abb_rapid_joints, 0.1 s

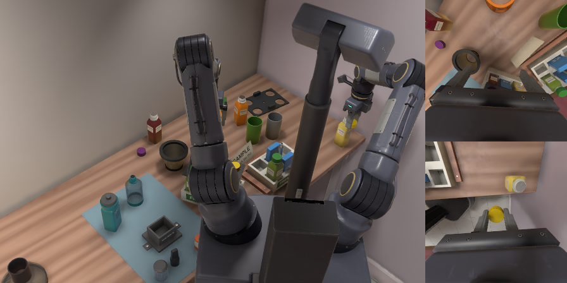R joints 10 48 6 74 -29 59 -39, 575 -276 938, 0 0 -100, 75 -66 0, 33. L joints -6 37 -13 94 -16 49 6, 498 252 961, 0 0 -100, 0 -100 0, 110. Torso joints 576. Base. Camera -810 176 2092, 73 3 -68, 7 -100 4
T_ROB_R: MoveAbsJ [9.8,48.2,5.9,74.2,-28.7,58.8,-39.4], vmax, fine, tool0;
T_ROB_R: g_MoveTo 32.7;
T_ROB_L: MoveAbsJ [-6.0,36.6,-13.5,94.3,-16.0,49.3,5.6], vmax, fine, tool0;
T_ROB_L: g_MoveTo 110.0;
Set_torso [576.0];
Set_base [0.0,0.0,0.0];

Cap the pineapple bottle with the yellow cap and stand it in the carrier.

T_ROB_R: MoveAbsJ [10.4,49.7,7.4,71.5,-29.8,60.5,-46.2], vmax, fine, tool0;
T_ROB_R: g_MoveTo 27.9;
